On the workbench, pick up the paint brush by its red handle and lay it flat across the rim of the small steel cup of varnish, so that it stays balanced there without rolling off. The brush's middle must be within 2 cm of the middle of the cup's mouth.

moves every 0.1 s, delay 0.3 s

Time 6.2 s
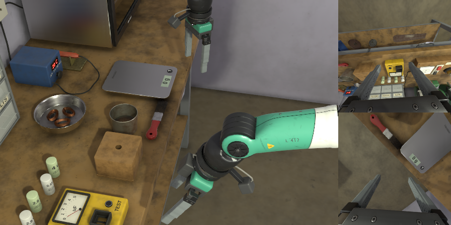C542 R518685507498600500454499589080e551575490 L498684381453588510479500402080e580601364

hold
B499499502
B498496508
B497491516
B495485525
B493481533
B491476541
B490472548
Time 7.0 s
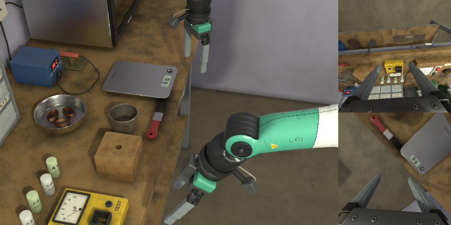C542 R517685507498600500452499588080e550575490 L500684381453588509481500402080e582601365

B489468555
B488465561
B486462567
B486459572
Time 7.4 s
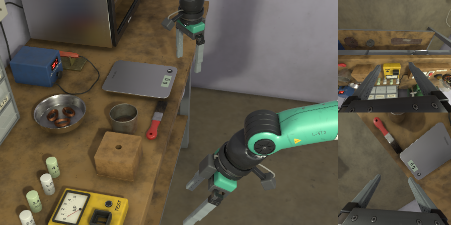C542 R512685507498600500443499582080e546575494 L509684380452588504492500400080e593601373

B485456576
B485453579
B484452582
B484451585
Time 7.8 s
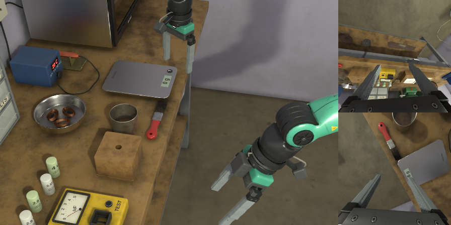C542 R504685505498600500428499569080e540575498 L526684379452588495511500401080e608601389

B484450586
B484450586
B484450585
B485451584
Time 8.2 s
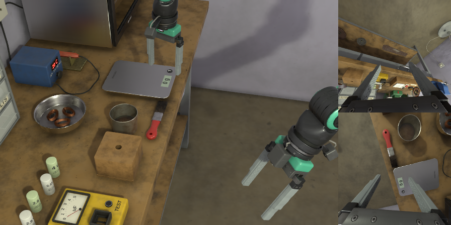C542 R493685499499600500412499547080e528575503 L548684384455588482538500407080e626601419

B485452582
B485454579
B485457576
B486459571
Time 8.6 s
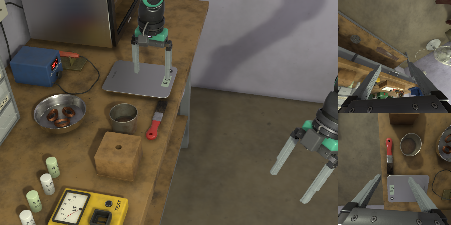C542 R484685492499600499403499524080e518575504 L566684394461588472559500420080e633601447

B487462565
B488466559
B490470553
B491473547
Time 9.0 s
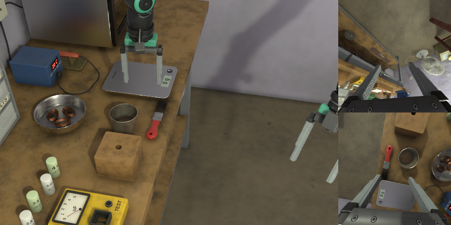C542 R479685484499600499400499505080e511575504 L578684404467588465574500433080e634601466

B492477539
B493482531
B495487523
B497492515
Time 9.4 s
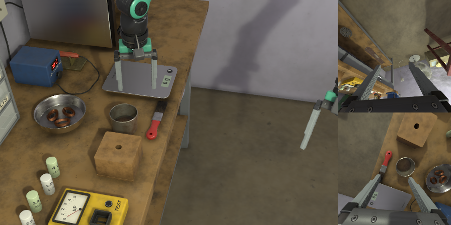C542 R476685478499600499401499489080e504575502 L586684414473588460584500445080e632601484

hold
hold
hold
hold
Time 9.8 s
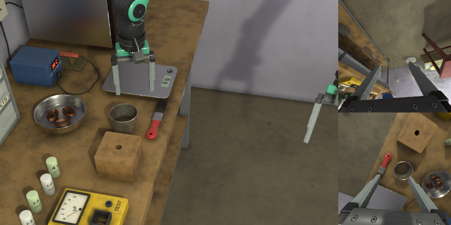C542 R475685475499600499402499482080e501575501 L590684420477588458587500452080e630601493

R502506498496503500464
R505513496492506499500
R509520494487509499500
R510522493484511499500
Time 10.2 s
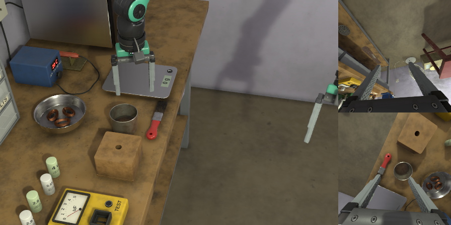C542 R475686474499600498402499482080e501575501 L590684419477588458588500452080e630601493

R510518494484510499500e527536533
R509512496486509500500
R509507497488508500500
R510504497487508500500
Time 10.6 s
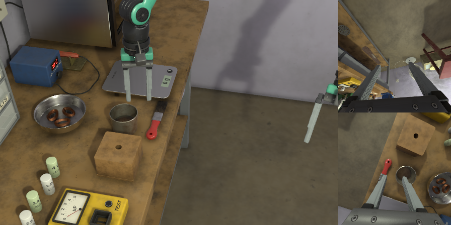C542 R478693472499598481400498494044e506583508 L590684419477588458588500452080e630601493

R511502497485510500500
R513499499482511501500
R515494500481512501500
R514489502482511501500
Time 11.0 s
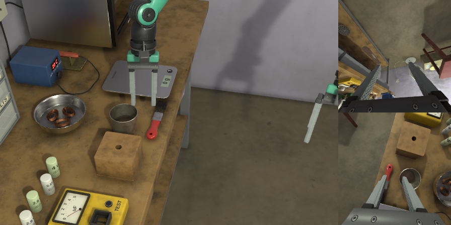C542 R481695471497594467400498505044e517593519 L590684419477588458588500452080e630601493

R511487502485509501500
R507489501489507501500
R504493501
R502497500
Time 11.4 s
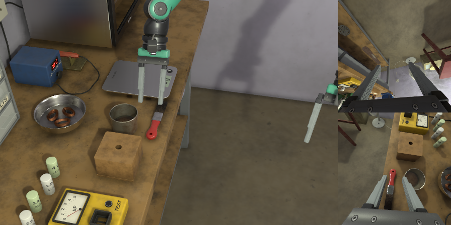C542 R486692471490585449402500518044e529600531 L590684420477588458588500452080e630601493

hold
hold
R500502500 L500502500
R500507500e500508500 L500507500e500508500
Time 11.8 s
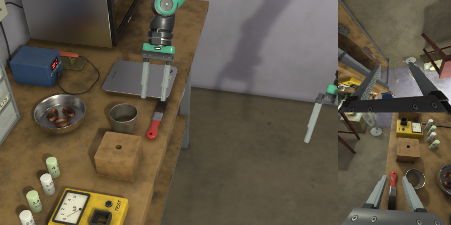C542 R487690472488582445402500522044e533600534 L590684419477588458588500452080e630601493

R500516500e500517500 L500516500e500517500
R500525500e499524500 L500525500e500524500
R500532500e496525497 L500532500e499526498
R500531500e496525497 L500531500e499526498
R500529500e498525498 L500528500e499526499
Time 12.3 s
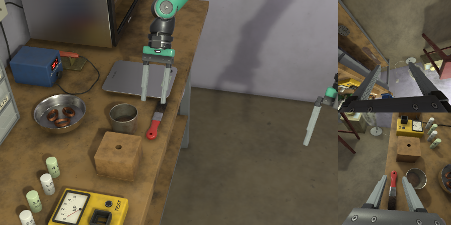C542 R487695472488583445402500522044e533605534 L590689420477588458588500452080e630606492

R500526500e500526500 L500525500e500526500
R499525500e501526501 L500525500e500526501
R499520500e505527503 L500521500e501526503
R500513500e505521504 L500513500e502519503
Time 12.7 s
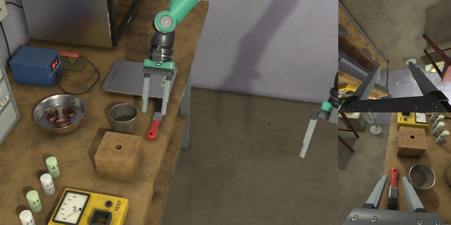C542 R487705472488582445402500522044e531613533 L590699420477588458588500452080e630615492

hold
hold
hold
hold
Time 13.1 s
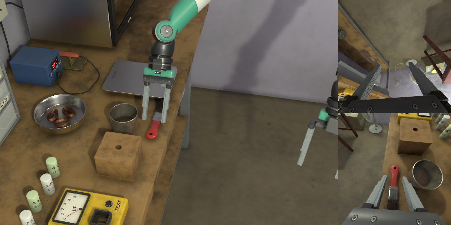C542 R487710472488582445402500522044e533621534 L590705419477588458588500452080e630622493

R500506499
R500512498
R499515497
R499514497
hold
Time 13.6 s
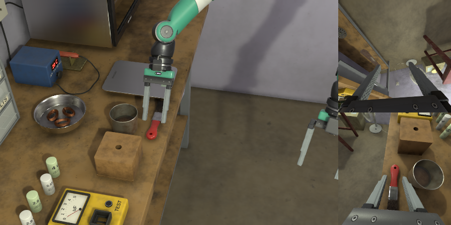C542 R487711471488582445402500522044e532621533 L590705419477588458588500452080e630622493

R500505500
hold
R500501501500500500460
R500500500500500500460
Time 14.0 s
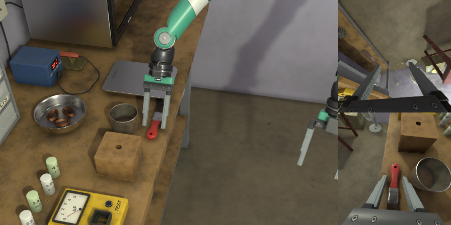C542 R487715470488582445402500522044e527619530 L590705419477588458588500452080e630622493

R500500500500500500460
R500500500500500500460
hold
hold
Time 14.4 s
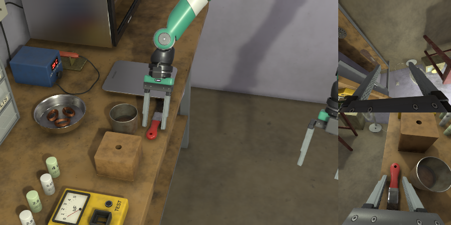C542 R487716471488582445402500522033e527619529 L590705419477588458588500452080e630622493

R500498499
R499489495
R499478490
R498462491
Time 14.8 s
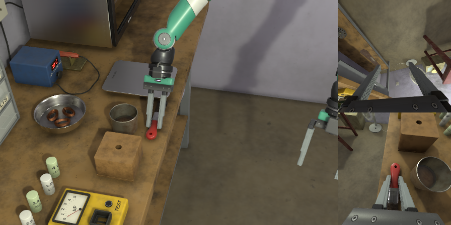C542 R487716471488582445402500522021e527619529 L590705419477588458588500452080e630622493

R498451496
R495452504500503500500
R492463508499505500500
R493479506
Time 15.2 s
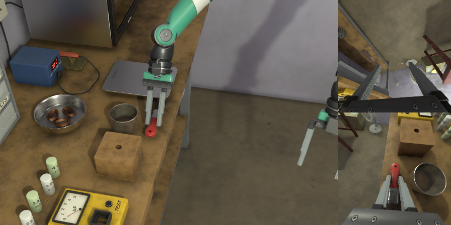C542 R487710468488583445402500522021e531621532 L590705419477588458588500452080e630622493

R496491503
R499497501500501500500
hold
R500500500
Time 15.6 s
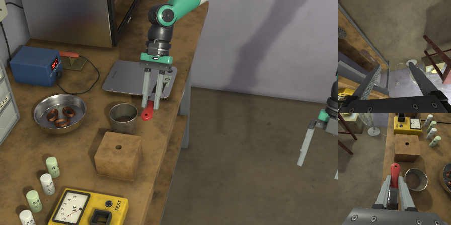C542 R485696470485582445403500526021e538622538 L590705419477588458588500452080e630622493

R499500499
R491500497500504500500
R482500495500508500500
R471500493500514500500
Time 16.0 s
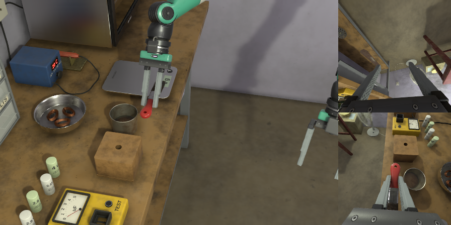C542 R484695470485582445404500526021e539622538 L590705419477588458588500452080e630622493

R463500492500518500500
R459500492500520500500
R458501491500520500500
R462505492501519500500
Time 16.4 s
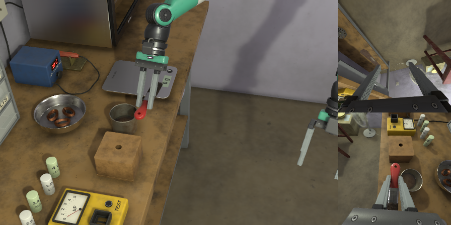C542 R479695469481582446406500534021e536621536 L590705419477588458588500452080e630622493

R467510493501516501500
R479514496500511501500
R490515498
R498511500500502500500
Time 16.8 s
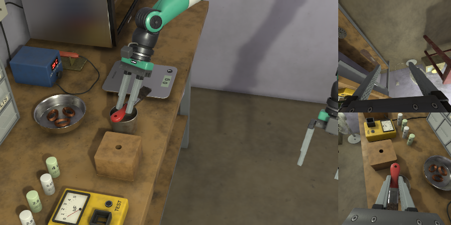C542 R464696465468582453418501557021e526619527 L590705419477588458588500452080e630622493

hold
hold
hold
R500500501500500500523
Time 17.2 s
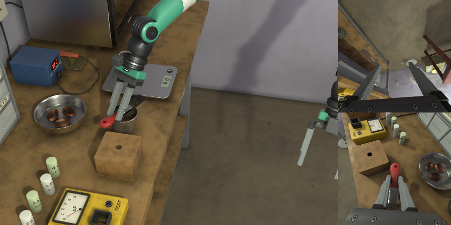C542 R460701465464582456422500563021e522617524 L590705419477588458588500452080e630622493

hold
R500500500
hold
R500499500
R501489501
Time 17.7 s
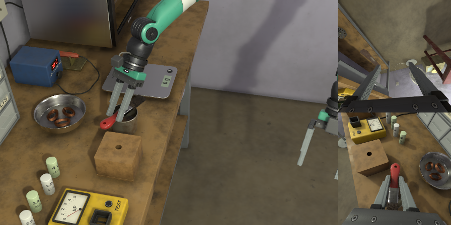C542 R460701465464582456422500563033e522617524 L590705419477588458588500452080e630622493

R503477503
R506464507498500502500
R508456510496500503500
R508458511495500504500
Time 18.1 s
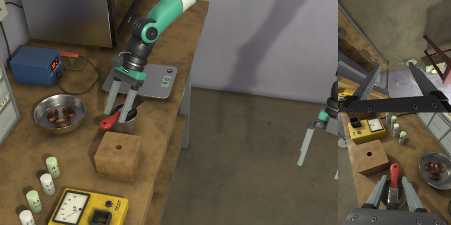C542 R460699465464582456422500563044e524618526 L590705419477588458588500452080e630622493

R507466509495500503500
R504480505
R502490502498499501500
hold
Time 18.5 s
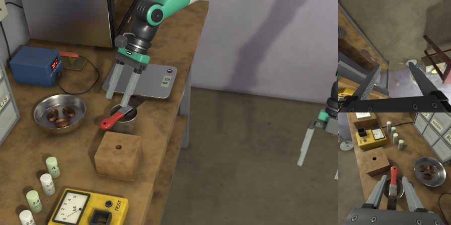C542 R462687468462580453422500563044e532621532 L590705419477588458588500452080e630622492

hold
R500500500
hold
hold
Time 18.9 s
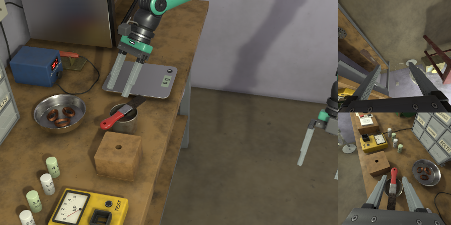C542 R463682469461578451422500562044e535621535 L590705419477588458588500452080e630622493

hold
hold
hold
hold
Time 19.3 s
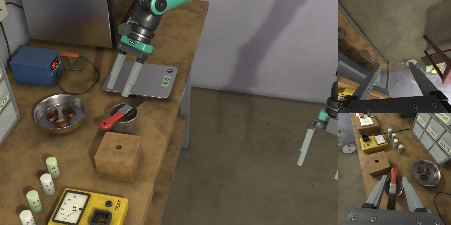C542 R463682469461577450422500562044e535621535 L590705419477588458588500452080e630622493

hold
hold
hold
hold
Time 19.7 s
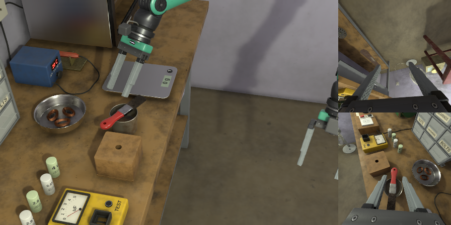C542 R463682469461577451422500562044e535621535 L590705419477588458588500452080e630622493

hold
hold
hold
hold
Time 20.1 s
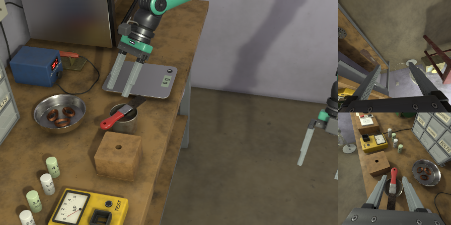C542 R463682469461577450422500562044e535621535 L590705419477588458588500452080e630622493

done
